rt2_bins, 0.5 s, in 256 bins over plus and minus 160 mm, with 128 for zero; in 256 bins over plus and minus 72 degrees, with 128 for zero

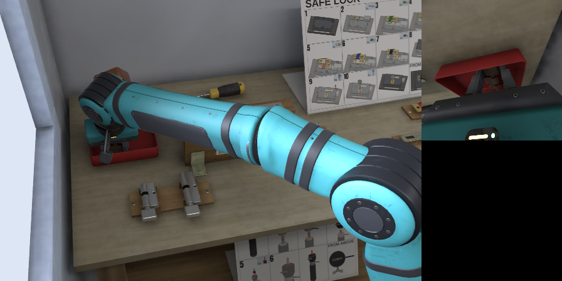R 909 -109 20, 24 -24 -94, 71 70 0, 35. Base. Camera 307 473 800, 37 -64 -68, -86 -52 2

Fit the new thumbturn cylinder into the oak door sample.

0 127 128 156 128 128 128 144 128 128 128
